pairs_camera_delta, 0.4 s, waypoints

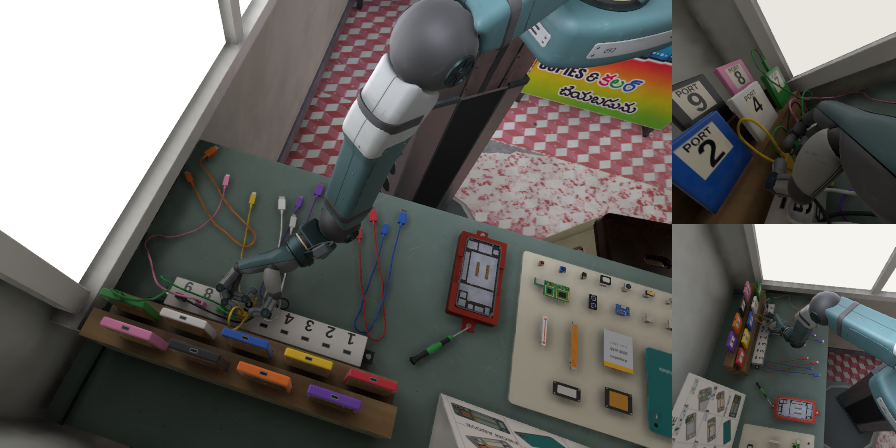R -163 158 730, -30 95 -11, -95 -29 6, 9, tips 17 30 106, 18 64 107, 7 44 74. Base. Camera 1599, 7 -45 -89

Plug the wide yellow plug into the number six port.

position x=+0 y=+0 z=+0 rotation rx=+0.0 ry=+0.0 rz=+0.1 grip=-8 thumb thumb_x=+0 thumb_y=+5 thumb_z=+0 index index_x=+0 index_y=-7 index_z=+0 middle middle_x=+0 middle_y=-1 middle_z=+0 | base forward=+0 left=+0 turn_left=+0.0
